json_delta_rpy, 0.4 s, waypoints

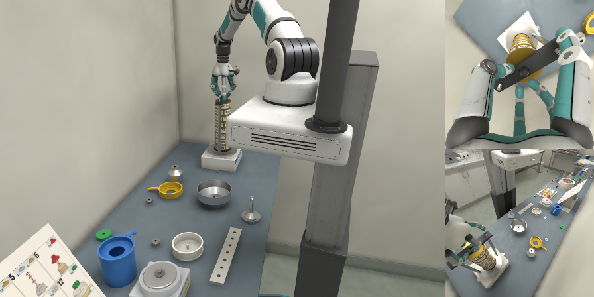R 483 -535 373, 0 -1 -100, 99 16 0, 35, tips 0 -29 147, 89 -29 145, 15 19 146, -14 19 146, -96 -31 142. Base. Camera -96 858 749, 35 -84 -41, -92 -39 1

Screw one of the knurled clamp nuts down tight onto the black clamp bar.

{"arm": {"position": {"x": -0.4, "y": 0.3, "z": 30.0}, "rotation": {"roll": 0.1, "pitch": 0.1, "yaw": -0.2}, "grip": 0.32, "thumb": {"thumb_x": 0.0, "thumb_y": -4.7, "thumb_z": -0.6}, "index": {"index_x": 20.3, "index_y": -6.7, "index_z": -13.1}, "middle": {"middle_x": 5.2, "middle_y": 7.5, "middle_z": 0.3}, "ring": {"ring_x": -6.5, "ring_y": 8.5, "ring_z": 0.3}, "little": {"little_x": -15.5, "little_y": -4.9, "little_z": -11.9}}, "base": {"forward": -0.1, "left": -0.2, "turn_left": 0.0}}
